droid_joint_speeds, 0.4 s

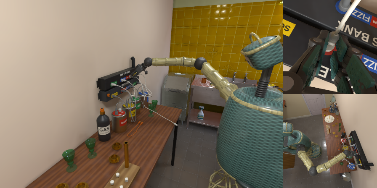R joints 128 48 52 77 -96 -48 31, 1008 -488 433, 75 -13 -65, 4 99 -15, 15. Torso joints 685. Base. Camera 335 908 804, 36 -86 -35, -92 -39 1

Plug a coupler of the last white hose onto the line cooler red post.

[-0.05, -0.05, 0.01, -0.09, 0.03, 0.07, -0.05, 1.00, 0.000, 0.000, 0.000, 0.000]
